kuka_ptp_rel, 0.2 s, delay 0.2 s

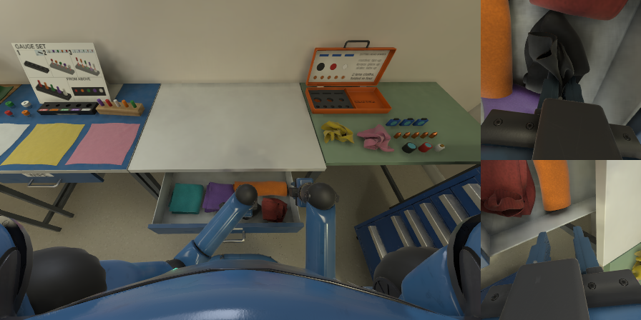R joints 1 -17 141 1 -95 -91, 401 -218 840, 48 0 -88, 88 0 48, 36. L joints -42 0 104 -4 -100 -49, 365 -21 707, 10 0 -99, -99 0 -10, 12. Torso joints 585. Base. Head 0 56. Camera 101 0 1499, 56 0 -83, 0 -100 0

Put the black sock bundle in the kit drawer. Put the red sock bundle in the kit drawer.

L: PTP_REL {A1 -0.02, A2 0.04, A3 0.15, A4 0.30, A5 -0.56, A6 0.07}
L: GRIP(27.0)
